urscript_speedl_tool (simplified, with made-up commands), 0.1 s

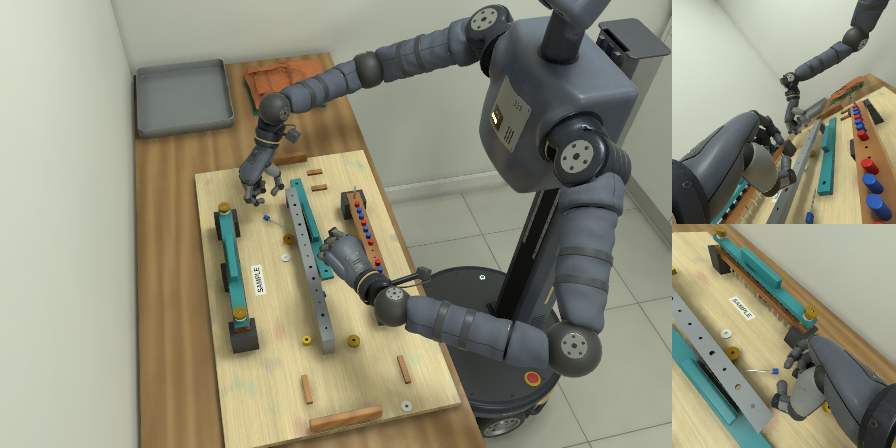R -149 1074 1035, 28 95 -14, -79 15 -60, 9, tips 17 29 106, 18 65 108, 6 43 74, -10 40 66, -21 39 59. L 9 1011 819, -41 72 56, 40 69 -60, 9, tips 17 -30 107, 18 -64 108, 6 -43 74, -10 -40 66, -21 -40 59. Base. Camera 1143, 1 75 67, 100 -1 0

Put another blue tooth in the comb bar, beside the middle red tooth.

right: speedl(in_tool([0.004, -0.001, 0.005, 0.06, 0.46, -0.98]), a=5)
right: rq_move(228)
right: set_thumb([0.000, 0.000, 0.000])
right: set_index([0.000, 0.000, 0.000])
right: set_middle([0.000, 0.000, 0.000])
right: set_ring([0.000, 0.000, 0.000])
right: set_little([0.000, 0.000, 0.000])
left: speedl(in_tool([0.000, 0.000, 0.000, 0.00, 0.00, 0.00]), a=5)
left: rq_move(232)
left: set_thumb([0.000, 0.000, 0.000])
left: set_index([0.000, 0.000, 0.000])
left: set_middle([0.000, 0.000, 0.000])
left: set_ring([0.000, 0.000, 0.000])
left: set_little([0.000, 0.000, 0.000])
set_base([0.000, 0.000, 0.00])
